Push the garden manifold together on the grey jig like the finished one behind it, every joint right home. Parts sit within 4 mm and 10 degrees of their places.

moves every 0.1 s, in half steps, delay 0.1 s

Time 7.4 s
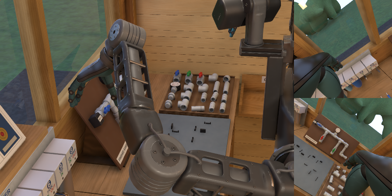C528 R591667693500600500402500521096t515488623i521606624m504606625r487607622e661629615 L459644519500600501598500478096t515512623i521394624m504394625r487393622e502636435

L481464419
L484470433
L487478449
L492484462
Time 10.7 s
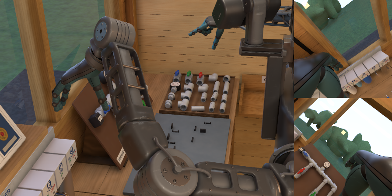C528 R543671691438577514422438492072t515488623i515605624m506544575r490540567e653635626 L455635499501600500598499478096t515512623i521394624m504394625r487393622e505635421

R441544518505522518500e481516521
R451560517503526510500e481518521
R463574512500526500500e481520521
R472588508495526490500e481518519
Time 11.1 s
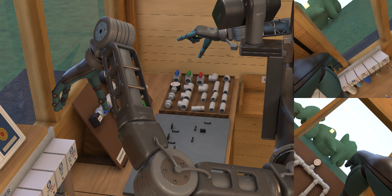C528 R533681694435572525426432503072t515488623i515605624m506544575r490540567e650638629 L455635499501600500598499478096t515512623i521394624m504394625r487393622e505635421

R482596503491526483500e483516517
R496602496486526475500e483512515
R511604491482524469500e487506511
R527604486476524465500e487500509
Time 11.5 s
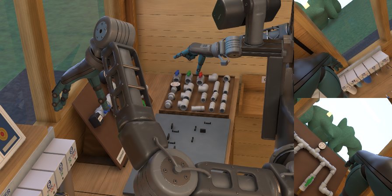C528 R532701695451582530420444521072t515488623i515605624m506544575r490540567e646641633 L455635499501600500598499478096t515512623i521394624m504394625r487393622e505635421

R537596482472522464500e486496507
R545586475470522464500
R548576469470518464500
R546564469474516467500e488488503
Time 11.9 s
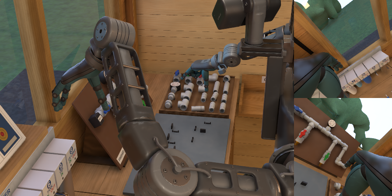C528 R541722690478596517414473543072t515488623i515605624m506544575r490540567e644641634 L455635499501600500598499478096t515512623i521394624m504394625r487393622e505635421

R538548472476512473500e492494502
R532538472481508479500
R525526478485506483500
R515516485491504489500
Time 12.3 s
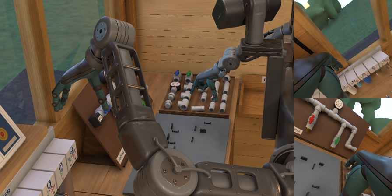C528 R550732683498600502415498552072t515488623i515605624m506544575r490540567e642639635 L455635499501600500598499478096t515512623i521394624m504394625r487393622e505635421

R506506494
hold
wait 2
B500499500
B500495502
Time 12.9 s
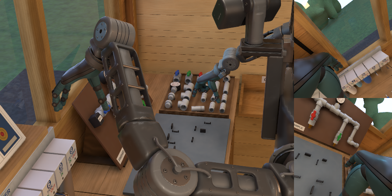C528 R551733682500600500415500553072t515488623i515605624m506544575r490540567e642639635 L455635499501600500598499478096t515512623i521394624m504394625r487393622e505635421

B500489504
B500481506
B500472508
B500465511
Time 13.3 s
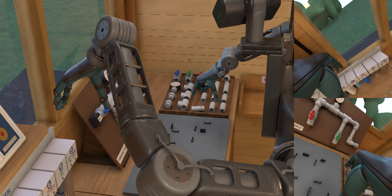C528 R550733685500600500415500552072t515488623i515605624m506544575r490540567e641639639 L456635501501600500598499479096t515512623i521394624m504394625r487393622e507635424

B500458514
B499452516
B498446517
B497441519
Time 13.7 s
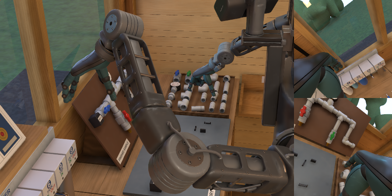C528 R546733702500600500412500548072t515488623i515605624m506544575r490540567e639639663 L460635514501600500599500484096t515512623i521394624m504394625r487393622e516635441

B497436520
B496432522
B494429523
B492427524
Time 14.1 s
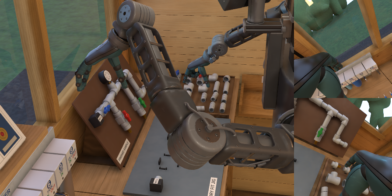C528 R542733721500600500410500544072t515488623i515605624m506544575r490540567e638639684 L466635529501600500599500489096t515512623i521394624m504394625r487393622e524635457

B491426524
B490425524
B489425524
B488426524
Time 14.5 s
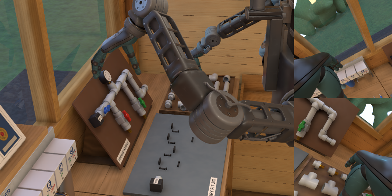C528 R537733749500600500407500536072t515488623i515605624m506544575r490540567e634639724 L475635552501600500600500496096t515512623i521394624m504394625r487393622e541635488

B486429523
B485432522
B486435522
B486438521
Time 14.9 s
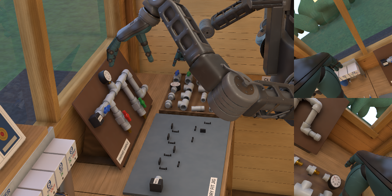C528 R533733773500600500405500530072t515488623i515605624m506544575r490540567e631639753 L484635572501600500600499503096t515512623i521394624m504394625r487393622e554635511

L500500500 B485444519
B486449516
B488455515
B489462513
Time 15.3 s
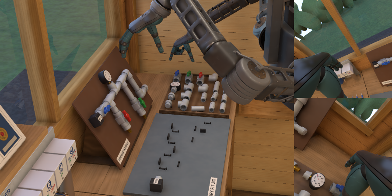C528 R530733789500600500403500526072t515488623i515605624m506544575r490540567e630639770 L491635586501600501600499508096t515512623i521394624m504394625r487393622e562635526

B490469511
B492476508
B494482506
B496490503
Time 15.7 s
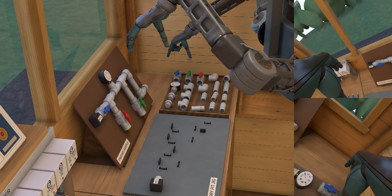C528 R527733799500600500403500522072t515488623i515605624m506544575r490540567e628639784 L496635595500600501599500511096t515512623i521394624m504394625r487393622e569635538

hold
hold
hold
hold
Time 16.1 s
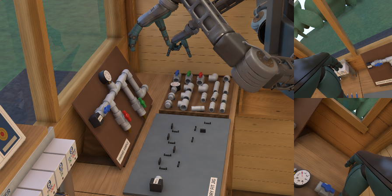C528 R527733801500600500402500522072t515488623i515605624m506544575r490540567e628639787 L496635597500600500599500512096t515512623i521394624m504394625r487393622e570635540

hold
hold
R496514498t500509501i500486501
R492532498t500512501i500484501
R490554497t500514501i500486501
